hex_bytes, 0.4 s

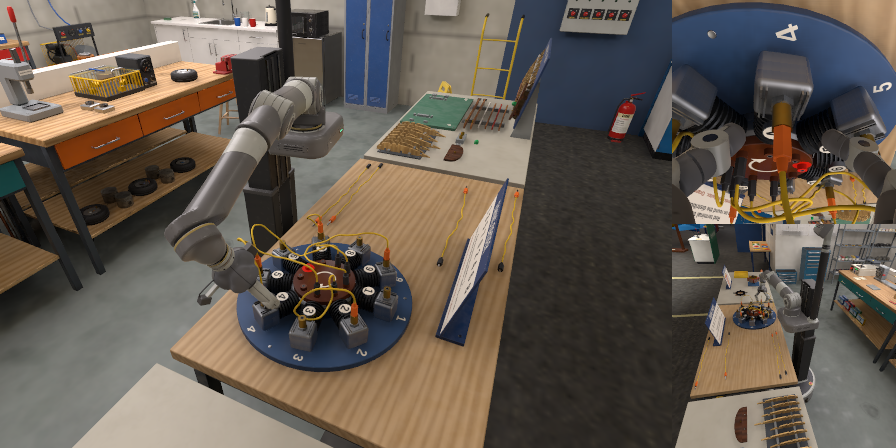R -184 686 724, 34 87 35, -67 -4 74, 68, tips 0 -47 173, 30 120 161, 0 45 175, -30 122 159. Base. Camera 1644, 0 56 83, 100 0 0

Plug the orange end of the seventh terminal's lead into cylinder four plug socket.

70A7B94FCA499196E88E58008008008007E88158008008008008008007FF8007FE
